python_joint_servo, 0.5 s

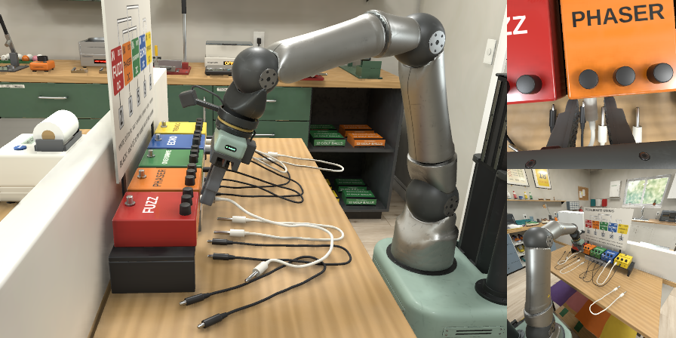R joints -27 14 -1 88 -10 59 30, 556 218 91, 34 0 -94, 0 -100 0, 27. Torso joints 334. Camera 536 941 409, -7 -93 -35, -100 7 3
arm.servo_j([-0.471, 0.251, -0.013, 1.543, -0.172, 1.037, 0.524])
arm.gripper.move(0.027)
torso.move(0.334)

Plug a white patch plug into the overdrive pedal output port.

arm.servo_j([-0.461, 0.191, 0.034, 1.524, -0.123, 1.092, 0.347])
arm.gripper.move(0.021)
